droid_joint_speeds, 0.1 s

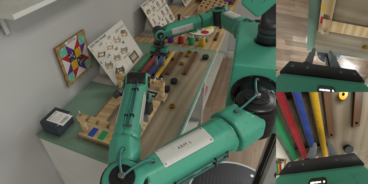R joints 72 66 -81 98 -99 84 -53, 570 -427 902, 0 0 -100, -100 7 0, 37. L joints 86 52 -83 128 91 -94 71, 442 200 1011, 0 0 -100, -9 -100 0, 46. Torso joints 646. Base. Camera 159 780 1677, 35 -71 -61, -92 -37 -10

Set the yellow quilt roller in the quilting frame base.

[-0.03, -0.01, -0.01, -0.01, -0.02, -0.04, 0.00, 0.67, 0.00, 0.00, 0.00, 0.00, 0.00, 0.00, 0.00, 0.59, 0.000, 0.000, 0.000, 0.00]
